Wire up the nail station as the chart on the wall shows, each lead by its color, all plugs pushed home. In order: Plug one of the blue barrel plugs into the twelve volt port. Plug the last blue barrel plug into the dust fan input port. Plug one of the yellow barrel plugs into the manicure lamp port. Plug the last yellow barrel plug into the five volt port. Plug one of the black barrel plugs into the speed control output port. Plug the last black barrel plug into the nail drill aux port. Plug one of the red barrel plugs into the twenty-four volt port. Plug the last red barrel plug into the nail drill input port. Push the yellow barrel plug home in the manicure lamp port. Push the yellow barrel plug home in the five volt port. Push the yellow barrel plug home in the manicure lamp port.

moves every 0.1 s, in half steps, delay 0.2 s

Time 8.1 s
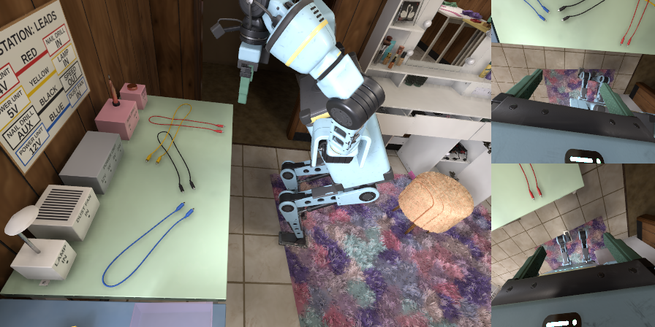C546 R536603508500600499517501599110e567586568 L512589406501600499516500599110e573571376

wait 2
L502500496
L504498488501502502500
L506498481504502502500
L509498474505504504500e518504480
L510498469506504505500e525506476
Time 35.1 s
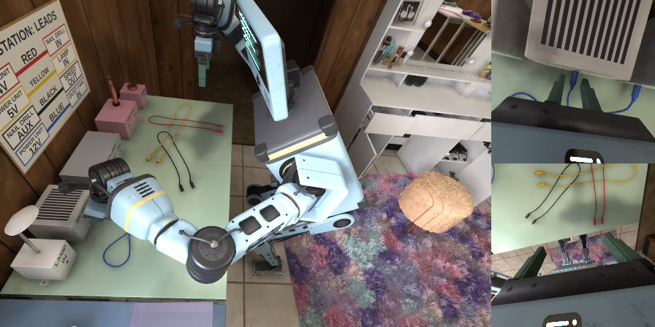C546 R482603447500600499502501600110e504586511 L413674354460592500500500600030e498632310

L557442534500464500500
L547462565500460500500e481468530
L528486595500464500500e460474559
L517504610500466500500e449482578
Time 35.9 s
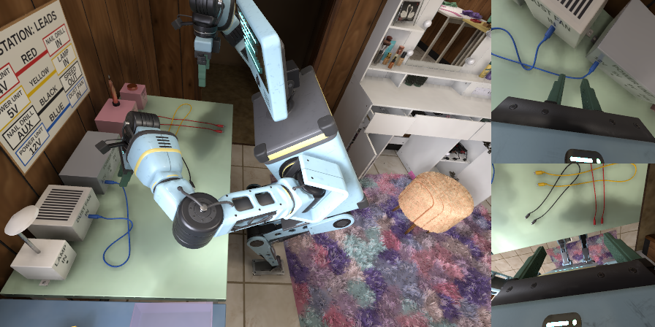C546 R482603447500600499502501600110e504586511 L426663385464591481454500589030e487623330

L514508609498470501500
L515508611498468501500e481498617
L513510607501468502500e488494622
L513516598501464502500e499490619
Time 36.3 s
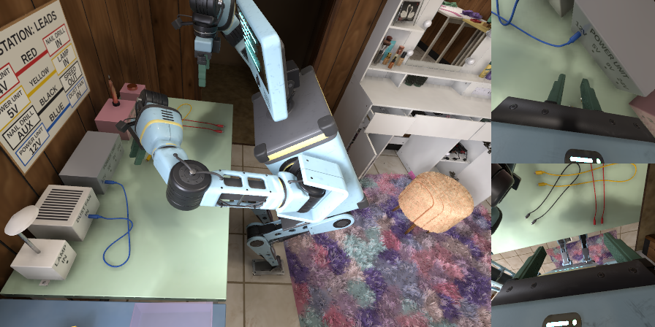C546 R482603447500600499502501600110e504586511 L429665406468591474438501578030e481623348

L512524579498458501500e508496611
L508524548500462500500e508504576
L505522518500470500500e504516541
L501514502501482502500e500510514
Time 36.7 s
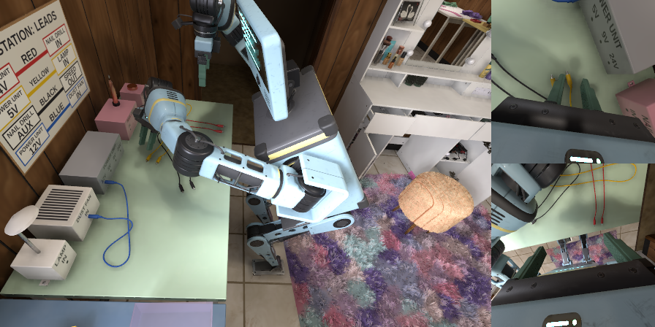C546 R482603448500600499502501600110e504586511 L432669426477591464416501554030e481622378

L502510499501492502500
L500504500500496500500
hold
hold
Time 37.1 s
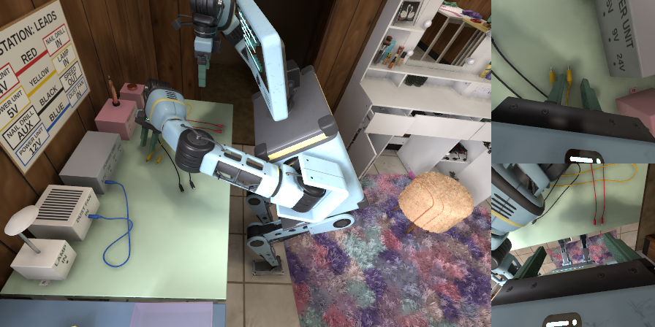C546 R482603447500600499502501600110e504586511 L432671426480591462411500546030e481624380

hold
L502520492
L503540486501502502500
L501546487
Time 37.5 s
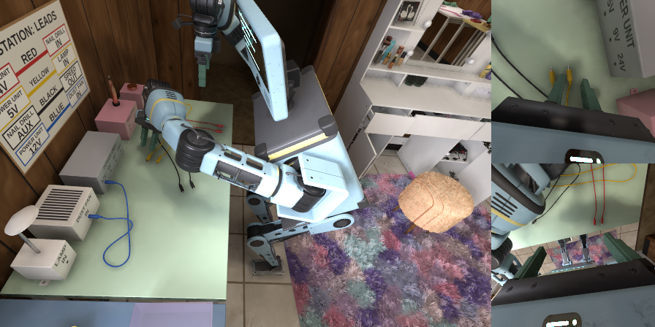C546 R482603447500600499502501600110e504586511 L432673425481591462411500546030e481625379

L499538491
L501528497
L501518497
L500506500
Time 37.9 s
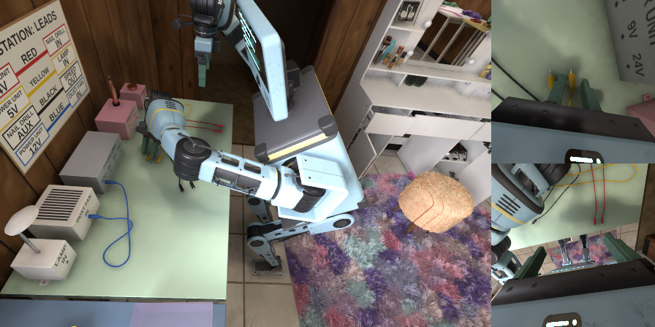C546 R482603447500600499502501600110e504586511 L432681423480591463412500547030e480629376

hold
L500502500500500500470
hold
hold
hold
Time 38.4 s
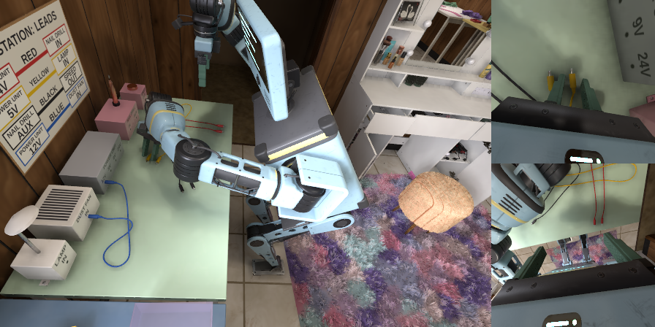C546 R482603447500600499502501600110e504586511 L433682423480590463412500547027e480629376

hold
hold
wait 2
L498472501502510499500
L497442495500520500500
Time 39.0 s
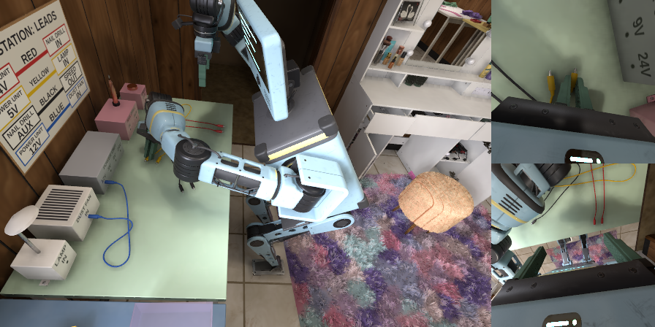C546 R482603447500600499502501600110e504586511 L432682423480590462412500547010e480629376

L496426469500528500500e503450452
L495432443500534500500
L493456411500532500500
L492486389499528498500
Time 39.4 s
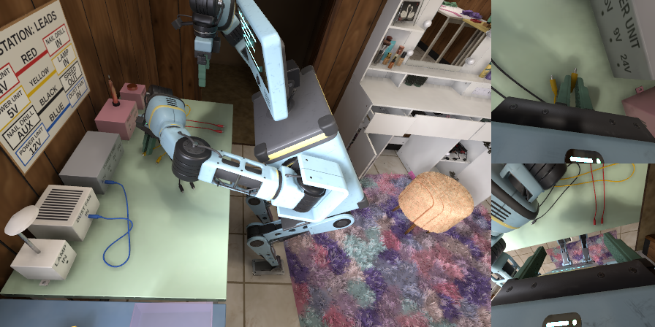C546 R482603448500600499502501600110e504585511 L432670419474590466420499560010e480621366

L491498380499526498500e518498374
L492498382500526500500e530500378
L494498381500526500500e537506383
L494500381499526498500e544510390
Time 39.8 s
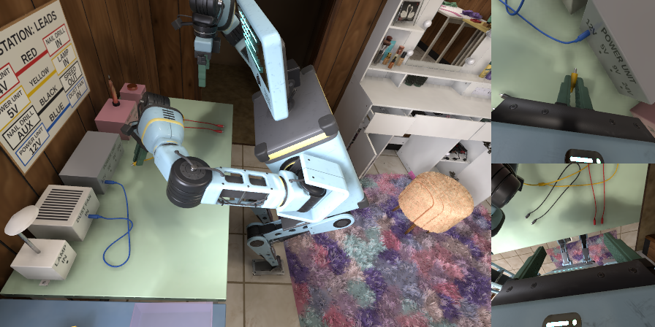C546 R482603447500600499502501600110e504585511 L430667399468591472434500575010e482620346

L492498382500526500500e553506396
L492500382500526500500
L494500381500526500500
L494498381498526501500
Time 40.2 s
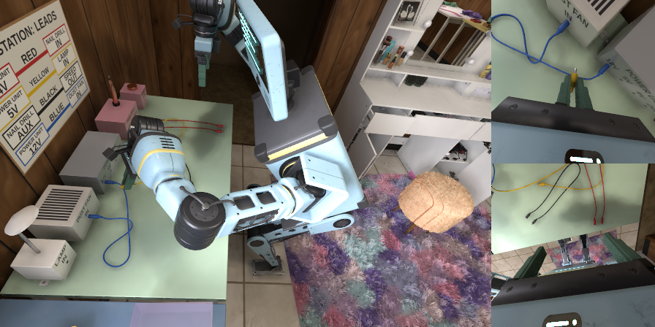C546 R482603447500600499502501600110e504586511 L428666370463591480452499588010e495622316

L492498382498526501500e565516432
L490500389499530498500e560514442
L476504412500538500500e542516462
L463510443498542501500e519514482
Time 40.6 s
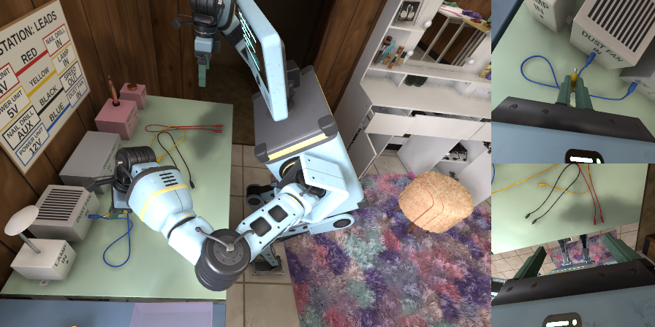C546 R482603447500600499502501600110e504586511 L427666348460591487468500595010e506626303

L466510472498534501500
L477506491498522501500
L488502501500510500500
L494500502500504500500
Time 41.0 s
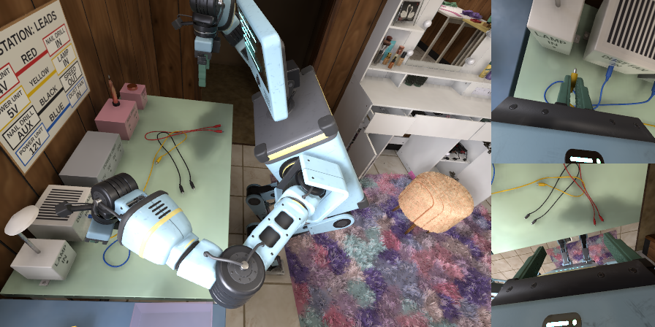C546 R482603447500600499502501600110e504586511 L420668334458591499497500600010e511629298

L498500501500502500500
L500500500500502500500
hold
hold
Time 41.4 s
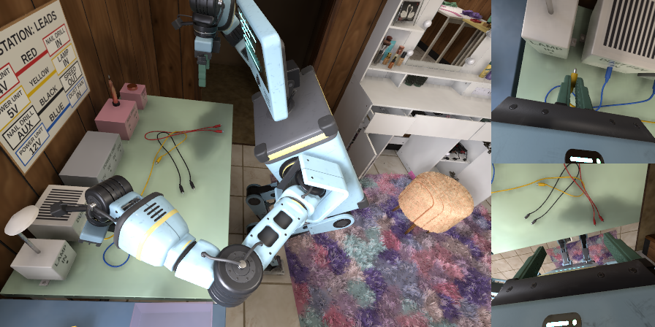C546 R482603447500600499502501600110e504586511 L419668334458591500500500600010e510629298

hold
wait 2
L498510479
L494518458
L492522445
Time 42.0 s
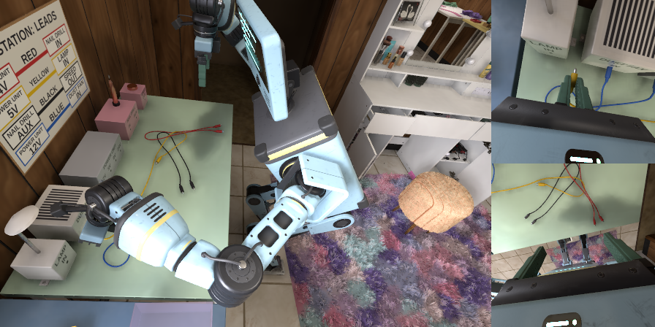C546 R482603448500600499502501600110e504586511 L419669333458591500500500600010e511629298

L487522446
L485522460
L481518479
L480514489
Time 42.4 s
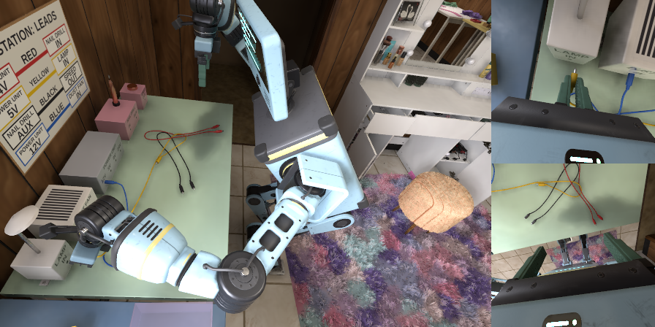C546 R482603447500600499502501600110e504586511 L417674322458591501501500600010e512632296

L483512492
L483504497
L481500501
L478500500
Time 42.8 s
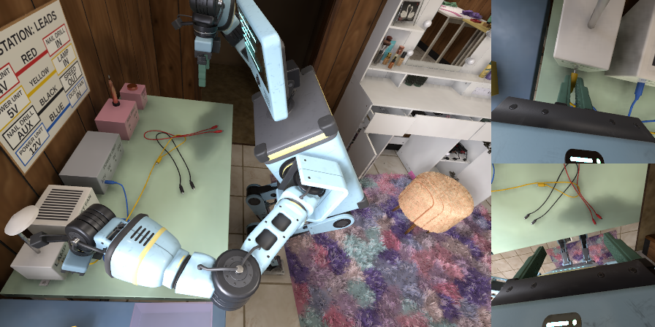C546 R482603447500600499502501600110e504586511 L413676320458591501501500600010e510633298

L476500500
L477500499
hold
L486500500499500506500
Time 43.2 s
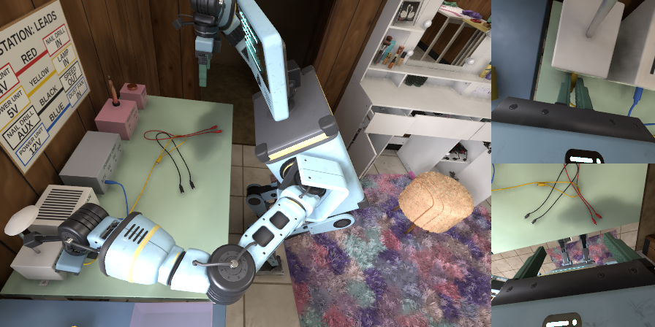C546 R482603447500600499502501600110e504586511 L411676320460592501501500600010e507633301

hold
L487500499
L496500501499500503500e503492498
L504500499500500500500
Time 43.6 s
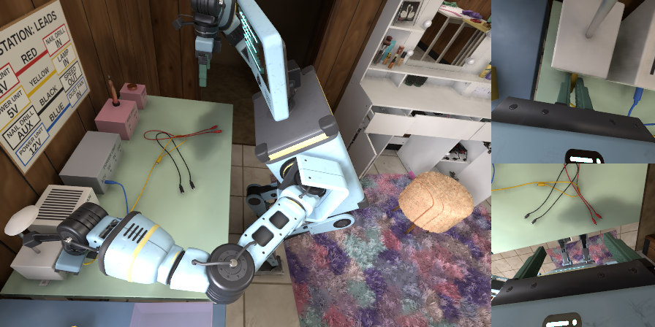C546 R482603447500600499502501600110e504586511 L411676320460591500501500600010e507633301

L507500500
hold
L506500501501500497500
hold
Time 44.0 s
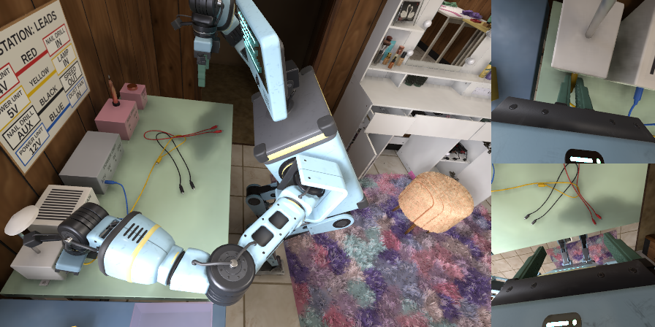C546 R482603447500600499502501600110e504586511 L411676320459591500501500600010e508632300

hold
L506500501501500497520
hold
L504498499
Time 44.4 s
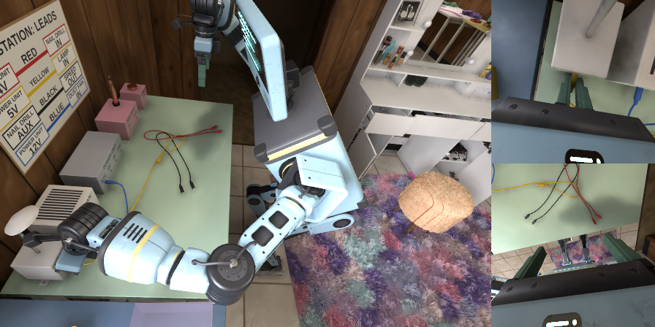C546 R482603447500600499502501600110e504586511 L411676320460591500501500600011e508632300

hold
L502496499
L512474499500496500500
L527450504500490500500
